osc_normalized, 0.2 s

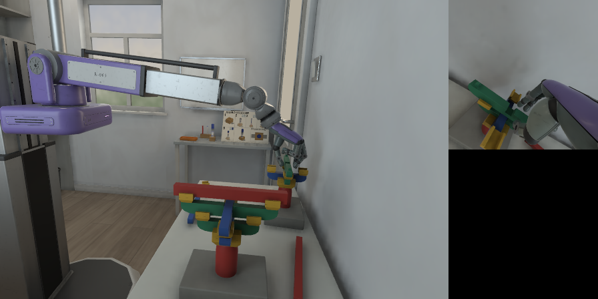R 836 -207 940, 3 2 -100, 96 -27 2, 26, tips 15 27 122, 24 68 124, 6 68 123, -9 30 75, -17 31 65. Base. Camera 593 -934 1149, 5 97 -23, 100 -4 4

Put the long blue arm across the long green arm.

[-0.111, -0.001, 0.106, 0.012, -0.004, 0.028, 0.44, 0.000, 0.000, 0.000, 0.000, 0.000, 0.000, 0.000, 0.000, 0.000, 0.002, 0.003, 0.010, 0.004, -0.002, 0.006, 0.000, 0.000, 0.000]
